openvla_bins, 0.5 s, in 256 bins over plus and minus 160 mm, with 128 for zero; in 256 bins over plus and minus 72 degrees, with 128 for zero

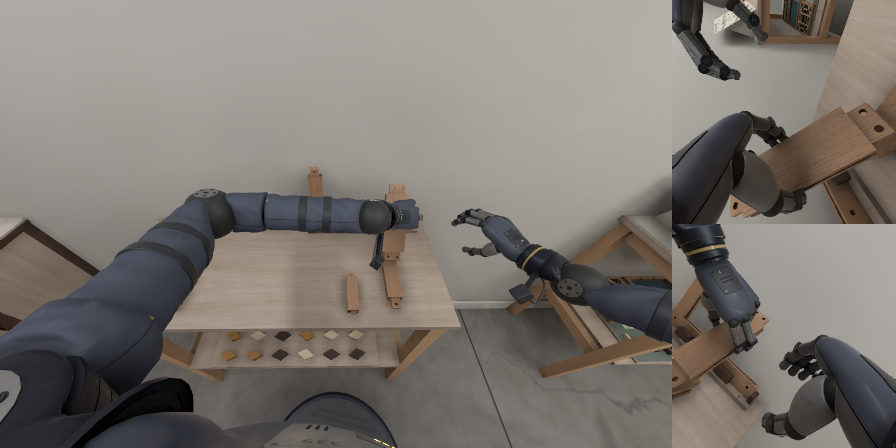R 326 31 582, -28 9 96, -33 -94 -1, 57, tips 15 11 125, 21 83 126, 4 83 125, -12 84 122, -28 86 109. L 174 -13 657, -2 -8 100, -100 -1 -2, 58, tips 15 -10 125, 23 -83 125, 6 -83 125, -10 -42 56, -22 -42 51. Base. Head 12 47. Camera 617, 0 -68 -73

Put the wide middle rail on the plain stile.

128 128 128 128 128 128 153 128 128 128 128 128 128 128 128 128 128 128 128 128 128 128 84 61 146 179 127 129 116 128 128 128 128 128 128 128 128 128 128 128 128 128 128 128 128 128 128 128 128
